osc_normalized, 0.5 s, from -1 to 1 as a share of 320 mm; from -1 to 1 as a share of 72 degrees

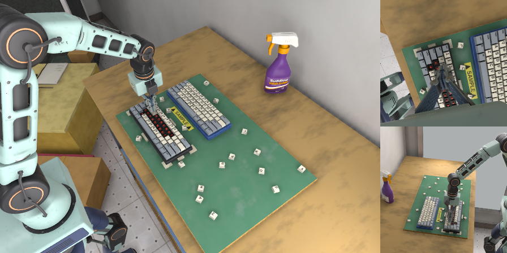R 459 183 1032, 0 14 -99, 100 0 0, 0. Base. Camera 243 -511 1754, 30 56 -77, 83 -55 -8

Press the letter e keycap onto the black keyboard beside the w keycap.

[-0.007, -0.004, -0.053, 0.000, 0.000, 0.000, 1.00, 0.000, 0.000, 0.000]
